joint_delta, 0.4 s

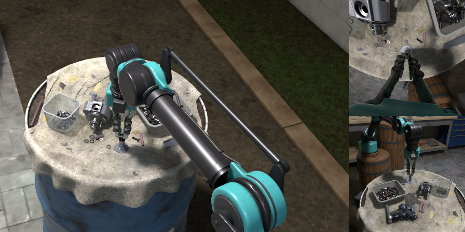R joints -53 51 91 0 90 -138, 716 634 78, 0 0 -100, 19 -98 0, 11. Camera -99 260 1009, 70 19 -69, 36 -93 11

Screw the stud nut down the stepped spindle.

R501498503503497614497
